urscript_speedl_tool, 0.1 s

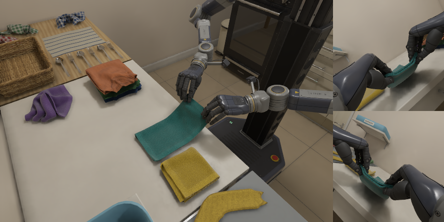R 82 551 608, -23 73 -65, -41 -67 -61, 0, tips 15 38 126, 21 53 126, 4 53 126, -12 47 122, -28 49 109. L 138 552 525, -69 73 -1, 71 67 19, 0, tips 15 -39 125, 21 -54 127, 6 -52 126, -12 -47 122, -28 -49 109. Base. Camera 1415, 0 71 70, 100 0 0

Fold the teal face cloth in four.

speedl(in_tool([-0.027, 0.088, -0.001, 0.41, 0.10, 0.26]), a=5) # right
rq_move(255) # right
set_thumb([0.000, 0.000, 0.000]) # right
set_index([0.000, 0.000, 0.000]) # right
set_middle([0.000, 0.000, 0.000]) # right
set_ring([0.000, 0.000, 0.000]) # right
set_little([0.000, 0.000, 0.000]) # right
speedl(in_tool([-0.023, -0.084, -0.007, -0.40, 0.05, -0.25]), a=5) # left
rq_move(255) # left
set_thumb([0.000, 0.000, 0.000]) # left
set_index([0.000, 0.000, 0.000]) # left
set_middle([0.000, 0.000, 0.000]) # left
set_ring([0.000, 0.000, 0.000]) # left
set_little([0.000, 0.000, 0.000]) # left
set_base([0.000, 0.000, 0.00])
